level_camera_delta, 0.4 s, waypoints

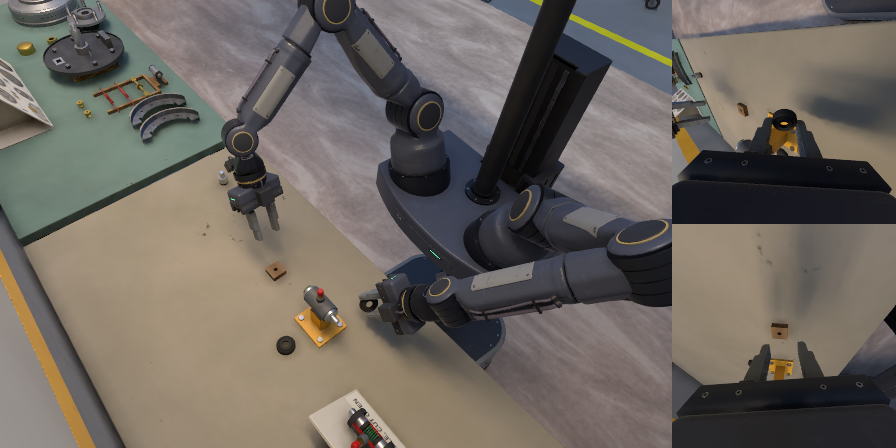R -138 846 644, 20 90 -38, 70 14 70, 39. L 93 880 473, -56 74 36, 41 63 -66, 34. Base. Camera 946, 2 79 62, 100 -2 0

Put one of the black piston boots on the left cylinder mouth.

R451496578523494526500 L490491463556454483493 B500500500
